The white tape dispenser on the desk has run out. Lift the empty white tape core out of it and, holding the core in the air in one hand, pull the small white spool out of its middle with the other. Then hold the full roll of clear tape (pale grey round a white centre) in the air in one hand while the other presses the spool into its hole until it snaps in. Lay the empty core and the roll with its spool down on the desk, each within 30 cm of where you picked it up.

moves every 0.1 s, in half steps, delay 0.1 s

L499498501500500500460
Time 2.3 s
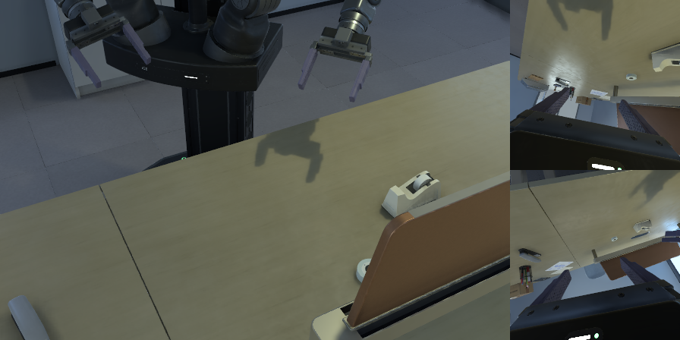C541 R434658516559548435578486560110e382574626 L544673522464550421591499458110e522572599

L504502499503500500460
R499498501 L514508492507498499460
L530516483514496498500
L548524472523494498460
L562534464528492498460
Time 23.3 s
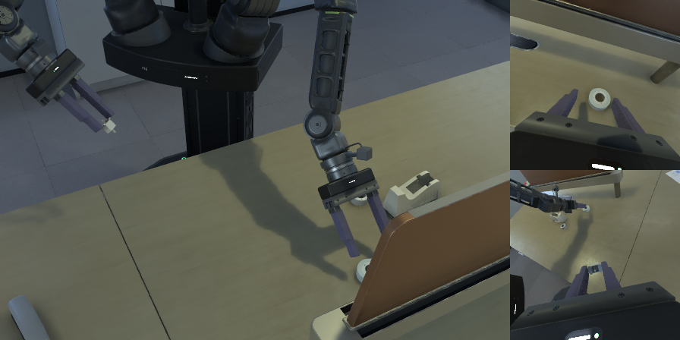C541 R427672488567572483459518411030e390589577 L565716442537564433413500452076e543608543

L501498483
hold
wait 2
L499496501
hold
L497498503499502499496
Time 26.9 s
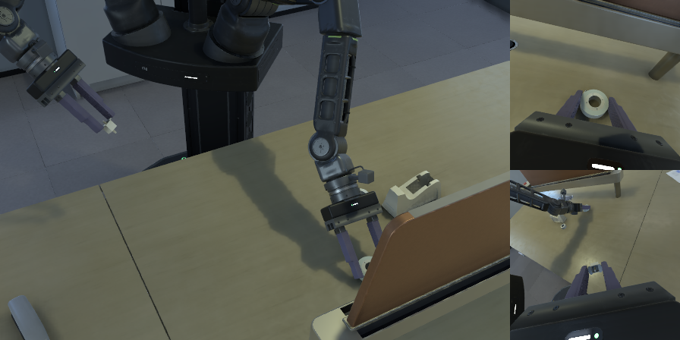C541 R428672488567572483459518411030e391590577 L565723435533562429409500458057e545617539

R519508494 L454460518502518490500e490464515
R522510491499498501500 L433470522503524486500e487466512
R527514488499498501500 L420478526503528483500
R532516487499498501500 L417482528505530482500
R534516487499496501500 L414484528505532482500
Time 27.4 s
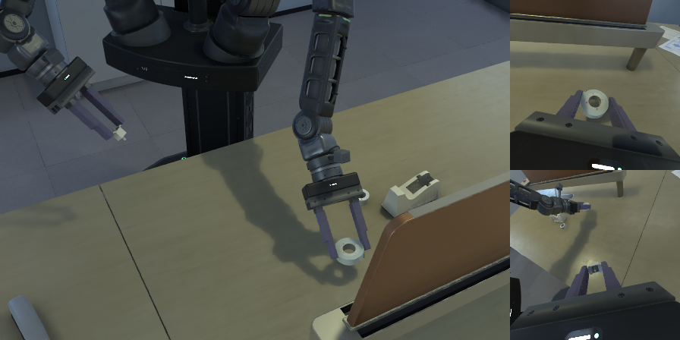C541 R434675485567573485461517410030e393592573 L551714440526560424404511475057e543607544

R536516486499496501500 L415484530505532482500
R537518484499496501500 L415486530505530482500
R536518486e525520477 L415486530504530480500
R535516484500498500500 L415484530505532482500
R536516486499496501500 L414484528505532482500e483482508
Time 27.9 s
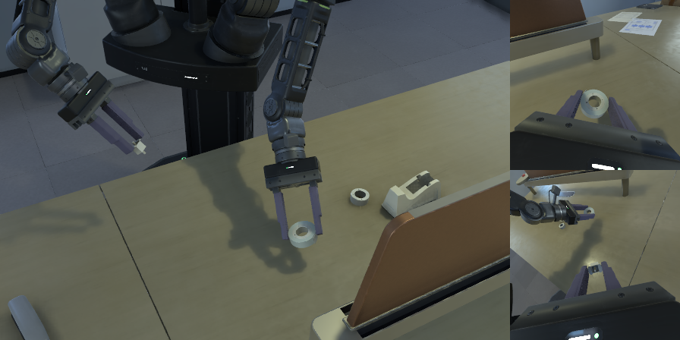C541 R444680480567573487464517408030e399597568 L527710448514560421405530506057e536600545

R534518487 L413484530505532482500
R533518486500498500500 L414486531505530482500
R532516487499496499500 L415486530505530482500
R530516488 L414486531505532482500
R526516490499498501500 L415484532505532482500
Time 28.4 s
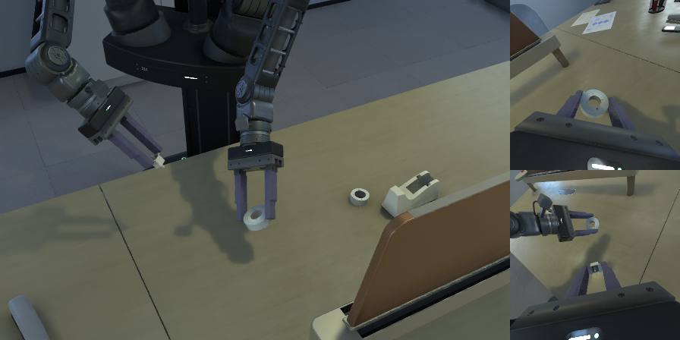C541 R454686476567574489467516407030e404604562 L503707455501562422418545535057e530594547

R523516492 L415484532505532482500
R519516494 L415486532505532482500
R514514495 L417486531503530483500
R510512496 L420486531503528483500e474490502
R509510497 L427488527503526483500
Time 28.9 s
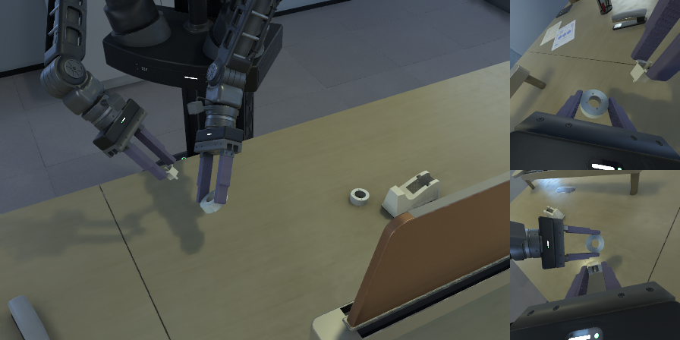C541 R460691473566574490468516407030e408609559 L480703464489567426441555559057e521589550

R507508499 L446492521503520489500
R506506500 L467494514502514493500
R503502500 L486494508
R501500501
L499498501
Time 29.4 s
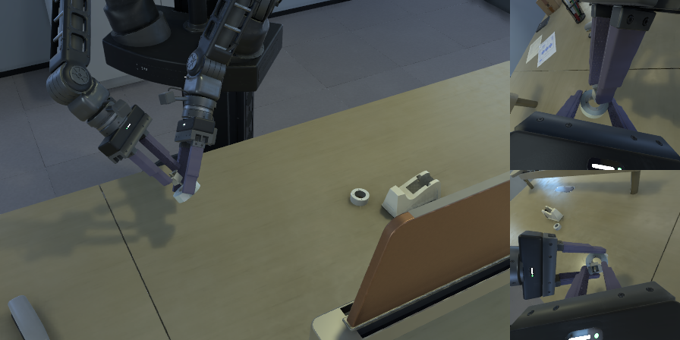C541 R462693472566574489468516407030e409611558 L467701468484570430458559569057e516587550

R500500503
hold
hold
hold
R504500502
R510504499501500501500
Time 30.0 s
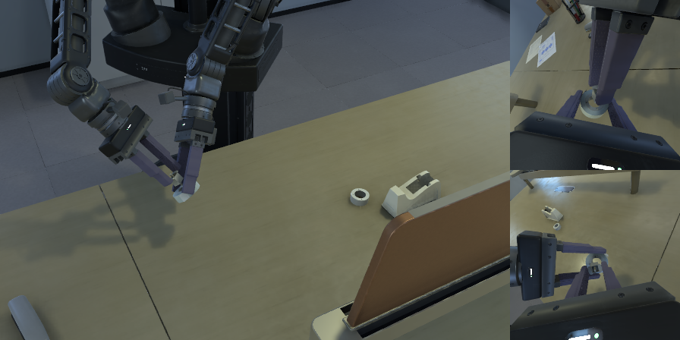C541 R463694472566574489468516407030e409611558 L467701468484570430457559569057e516587550

R510506499
R507508499
R504506499
R501502499
R500500497
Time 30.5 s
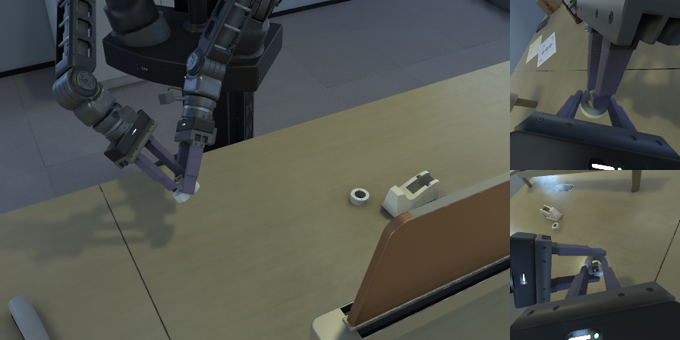C541 R465696471566575490468516407030e410613556 L467701468484570430457559569057e516587550

R499500499
R499500499
R499500499
R500500500496504501500
R501502501490508504500
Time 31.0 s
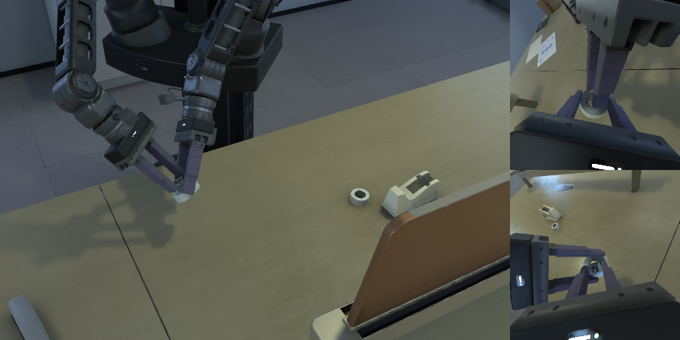C541 R465696470566574490468516407030e411615556 L467701468484570430457559569057e516587550

R506502503487510507500
R506504503487512507500
R504504504488510505500
R503502503493508504500
R503500503
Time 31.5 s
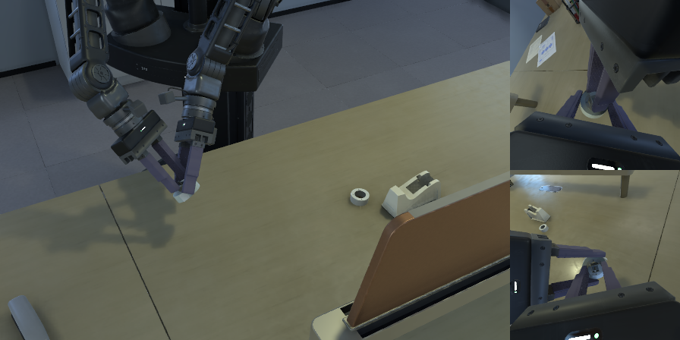C541 R467698470560576475458504409030e411606561 L467701468484570430457559569057e516587550

hold
hold
R501502501
R506506500
R509512497
R513516496
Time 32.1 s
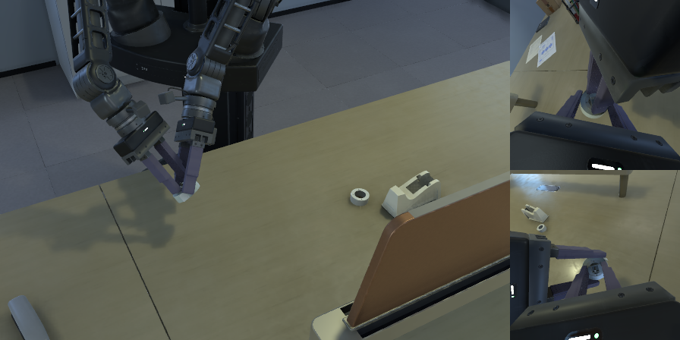C541 R468699470560576474457503410030e412606561 L467701468484570430457559569057e516587550

R514518498
R516522496
R517522495e519520491
R516524496
R514522498499502501500
